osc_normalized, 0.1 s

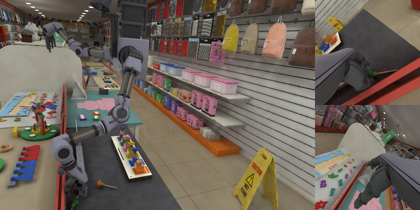R 540 -746 609, -6 -20 -98, 15 -97 19, 96, tips 15 -12 123, 26 105 124, 5 106 125, -16 106 122, -40 102 103. L 377 572 73, 33 0 -95, 94 2 33, 13, tips 15 -26 124, 22 -66 125, 5 -44 74, -11 -40 66, -27 -38 60. Base. Camera 365 1407 745, -38 -88 -28, -93 37 8

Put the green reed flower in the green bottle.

[0.000, 0.000, 0.000, 0.000, 0.000, 0.000, -1.00, 0.000, 0.000, 0.000, 0.000, 0.000, 0.000, 0.000, 0.000, 0.000, 0.000, 0.000, 0.000, 0.000, 0.000, 0.000, -0.001, 0.003, -0.065, 0.000, 0.000, 0.000, 0.72, 0.000, 0.000, 0.000, 0.000, 0.000, 0.000, 0.000, 0.000, 0.000, 0.000, 0.000, 0.000, 0.000, 0.000, 0.000, 0.000, 0.000, 0.000]
